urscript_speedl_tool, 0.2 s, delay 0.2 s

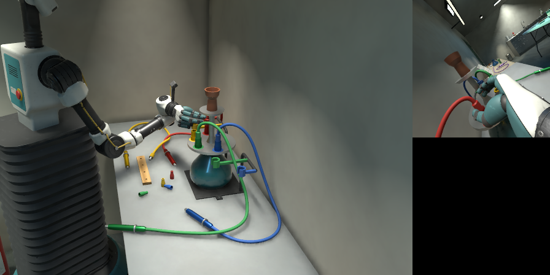R -11 667 1528, 95 16 -27, -24 -19 -95, 37, tips 15 21 124, 24 73 125, 6 73 125, -10 41 63, -21 39 59. Base. Camera 922, 0 44 90, 100 -1 0

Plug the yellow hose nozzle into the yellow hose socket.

speedl(in_tool([0.115, 0.024, -0.044, 0.00, 0.00, 0.00]), a=5)
rq_move(164)
set_thumb([0.000, 0.000, 0.000])
set_index([0.000, 0.000, 0.000])
set_middle([0.000, -0.005, -0.001])
set_ring([0.000, 0.000, 0.006])
set_little([0.000, 0.000, 0.000])
set_base([0.000, 0.000, 0.00])
